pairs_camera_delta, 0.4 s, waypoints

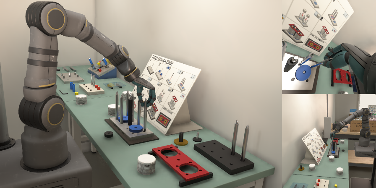R 17 38 1099, -3 96 29, 100 0 8, 6, tips 13 30 105, 20 48 106, 5 49 106. Base. Camera 1340, 3 -96 -29

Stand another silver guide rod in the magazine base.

position x=-1 y=+10 z=+3 grip=-6 thumb thumb_x=+0 thumb_y=+7 thumb_z=-2 index index_x=-1 index_y=-4 index_z=-1 middle middle_x=+1 middle_y=-3 middle_z=-1 | base forward=+0 left=+0 turn_left=+0.0
